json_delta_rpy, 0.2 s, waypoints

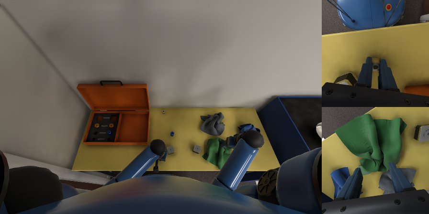R 316 -387 132, 14 -4 -99, 29 96 0, 58. L 279 14 27, 0 0 -100, 30 95 0, 18. Base. Head 0 57. Camera 100 0 887, 54 0 -84, 0 -100 0

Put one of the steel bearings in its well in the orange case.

{"right": {"position": {"x": 0.0, "y": 0.1, "z": 0.0}}, "left": {"position": {"x": 0.1, "y": 0.0, "z": 3.3}, "rotation": {"roll": -0.1, "pitch": -0.1, "yaw": 0.0}, "grip": 0.13}, "base": {"forward": 0.0, "left": -0.1, "turn_left": 0.0}}
